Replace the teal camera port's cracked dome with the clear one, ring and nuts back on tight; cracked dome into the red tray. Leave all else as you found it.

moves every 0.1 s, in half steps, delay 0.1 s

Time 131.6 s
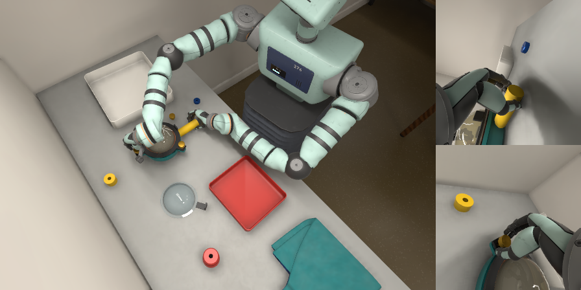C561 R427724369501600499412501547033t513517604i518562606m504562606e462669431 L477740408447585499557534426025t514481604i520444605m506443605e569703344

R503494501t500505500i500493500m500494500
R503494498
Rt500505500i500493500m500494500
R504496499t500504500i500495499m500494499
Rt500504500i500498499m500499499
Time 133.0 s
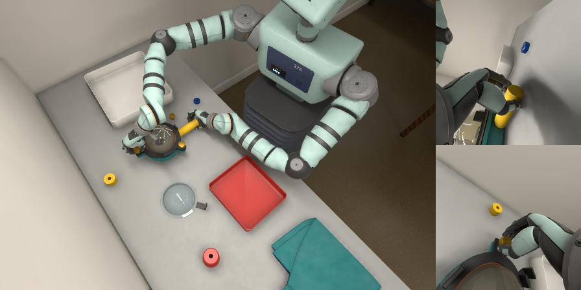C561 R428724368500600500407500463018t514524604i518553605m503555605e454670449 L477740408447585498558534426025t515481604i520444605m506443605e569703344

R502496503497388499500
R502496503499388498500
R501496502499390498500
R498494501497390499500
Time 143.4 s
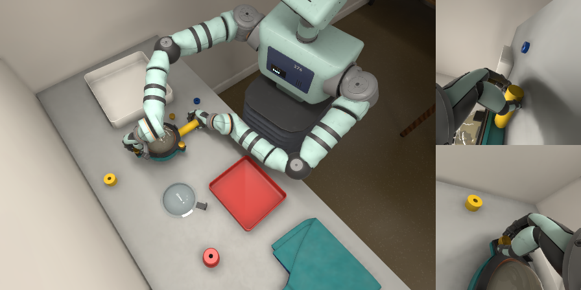C561 R427724368501600500402501519019t513524604i518555605m503556605e458666438 L477740408447585499557534426025t515481604i520444605m506443605e569703345

R504496502500388500500t501515496i500490497m501495499
R504496502499388498500m500495498e482508573
R504496502497388499500i499490497
R504496502497392499500
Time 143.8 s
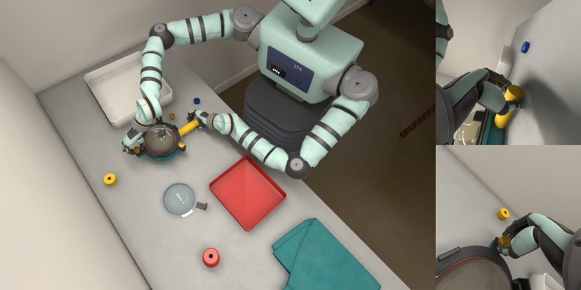C561 R428724369501600501421501439019t513524604i518555605m503555605e452667457 L477740408447585499558534426025t515481604i520444605m506443605e569703344

R503496501497394499500
R501496502497394499500
R501496502498392501500
R501496502498390501500
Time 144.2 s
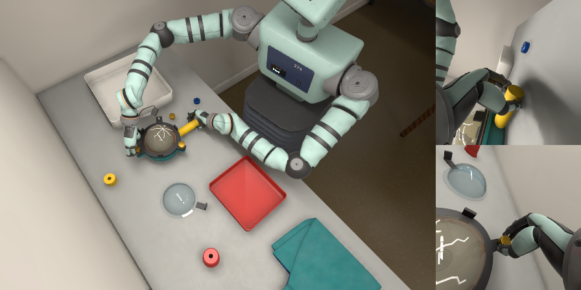C561 R428723369500600501480501402019t514524604i518555605m503555605e452672461 L477740408447585498558534426025t515481604i520444605m506443605e569703344

R504496499497418499500
R504496499498462497500t498515495
R504496499499490498500
hold
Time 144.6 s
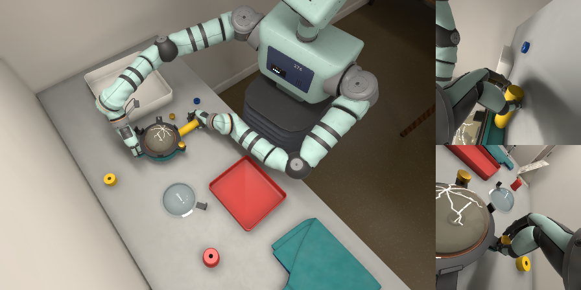C561 R428723369501600499546499411018t515524604i518555605m503555605e455677449 L477740408447585499557534426025t515481604i520444605m506443605e569703345

Rm501496499
R504496499500502500500t499507499i500495499m500498500
R503496501500506500500t501500500i500501500m499500500
R503496501502534499500t500499500m500501500
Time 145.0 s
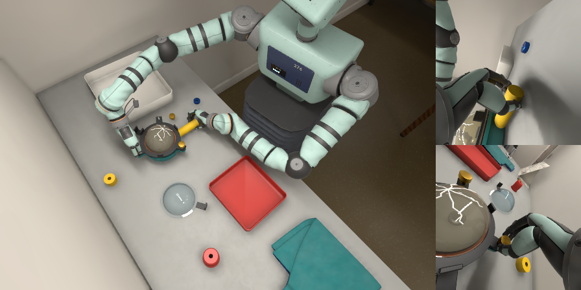C561 R428723369500600499546499411019t514524604i518555605m503555605e455677449 L477740408447585498558534426025t515481604i520444605m506443605e569703345

R503496501503578501500t500499500i500502500m500502500
R503496501501602502500t500498500i500502500m500503500
R506496501498604501500t500497500i500503500m500504500
R507496500497604499500t500496500i500505500m500504500
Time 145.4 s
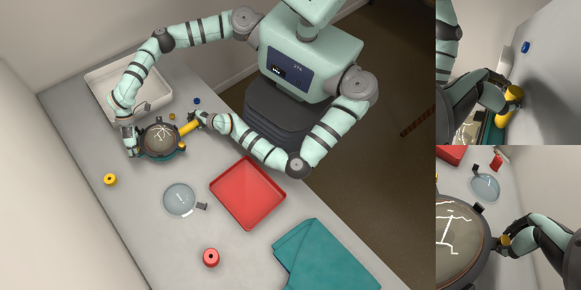C561 R427723369500600501498501400024t514521605i518558606m503557605e452674460 L477740408447585498558534426025t515481604i520444605m506443605e569703345

R504496499497604499500t499496500m501504500e500464483
R503496498500606500500i500502500
R501494497500608500500
R502494499501610502500
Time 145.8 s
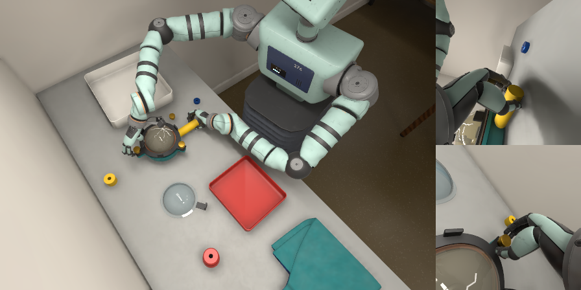C561 R428724369501600500427501431032t514517605i518562606m503561605e452666459 L477740408447585498558534426025t515481604i520444605m506443605e569703344

R502494499501612502500t499500500
R502494499501612502500
R503496501504610502500e549498394
R506494501504588502500
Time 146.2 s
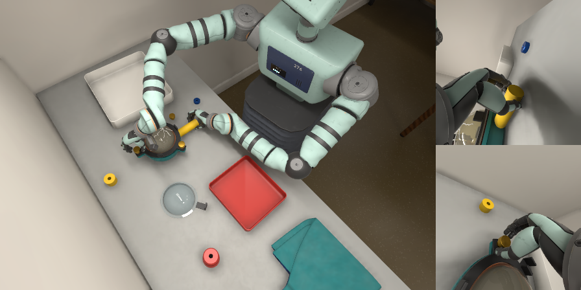C561 R427724369501600498400501508033t513517605i518562606m504562605e457665442 L477740408447585498558534426025t515481604i520444605m506443605e569703345

R506492501503546501500
R506494501
hold
R504496502
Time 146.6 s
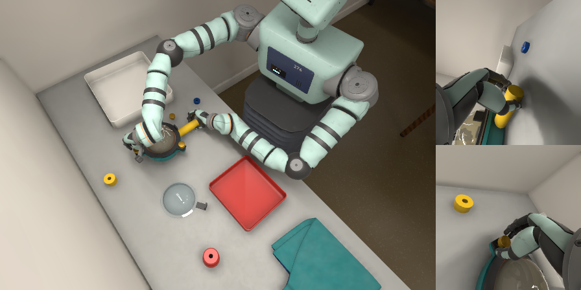C561 R427723368500600499412501547033t513517605i518562606m504562605e463664431 L477740408447585499558534426025t515481604i520444605m506443605e569703344

Rt500506500i500494500m500495500
hold
R504496499i500494500m500495500
Rt500505500i500494500m500495500
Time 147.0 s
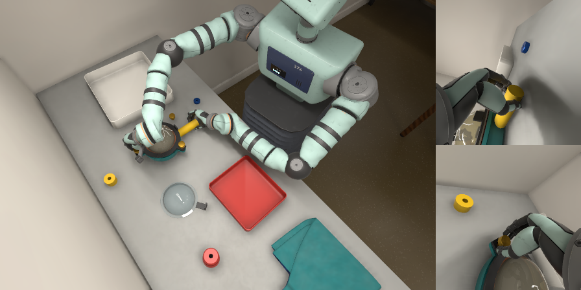C561 R427723368500600500412501547024t513521605i518557606m504558605e463664430 L477740408447585499558534426025t515481604i520444605m506443605e569703344

Rt500505500i500498500m500495500
Rt500501499i500497499m500499499
Rt501507498i499493498m500498499
Rt501514496i499489497m500496498
Rt501516495i499488496m500495498
R504496502t501516495i500487496m500494498
Rt501511497i500491497m500496499
hold
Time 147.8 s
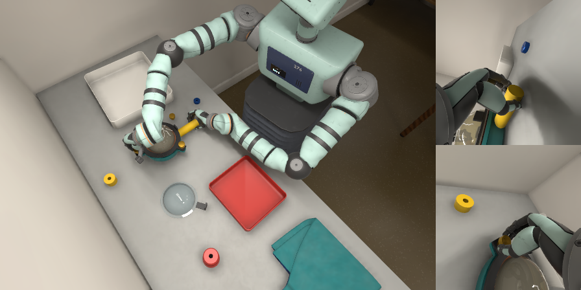C561 R427723368500600500412501547019t513524604i518555606m503556605e463664430 L477740408447585499558534426025t515481604i520444605m506443605e569703344

hold
hold
R504496502500480500500
R504496502500436500500
R504496502498402501500
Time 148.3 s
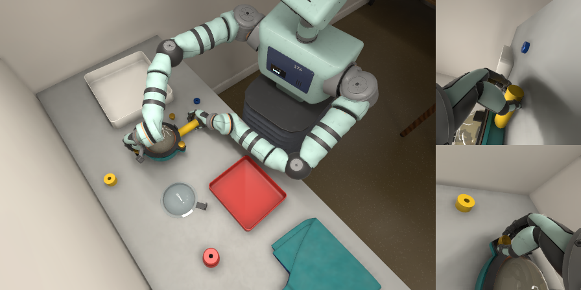C561 R427723368501600500409501541019t513524604i518555605m503556605e462664432 L477740408447585499557534426025t515481604i520444605m506443605e569703344

R504496502498390501500t500512496i499490497m501495498
R504496502500388500500t500514496i499489497e471508588
R506496501499388498500t500516495i499488497m500494498
R506496501497388499500
